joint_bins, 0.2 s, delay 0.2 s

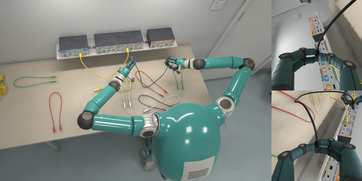R joints 115 76 -77 133 60 -41 46, 505 -20 164, 49 63 -60, 32 51 80, 5, tips 0 -11 129, 12 11 131, -12 11 131. L joints 13 102 1 129 95 19 -26, 530 220 216, 74 -68 1, 24 24 -94, 5, tips 0 12 130, 12 -9 131, -12 -10 130. Torso joints 355. Base. Camera -224 472 1347, 42 -18 -89, -20 -97 10

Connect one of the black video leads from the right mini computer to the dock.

128 128 128 128 128 128 128 0 128 128 128 128 128 128 128 128 128 127 137 119 129 133 144 127 0 128 128 128 128 128 128 128 128 128 128 128 128 128
